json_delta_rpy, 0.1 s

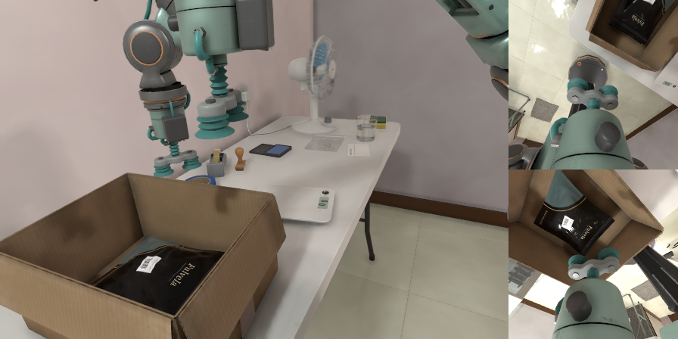R 609 -132 280, 0 0 -100, -75 -66 0, 40. L 456 42 405, 0 0 -100, 0 -100 0, 40. Camera 362 298 478, 24 -88 -40, -97 -23 -8

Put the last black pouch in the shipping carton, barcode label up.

{"right": {"position": {"x": -3.3, "y": -0.6, "z": 1.0}}}
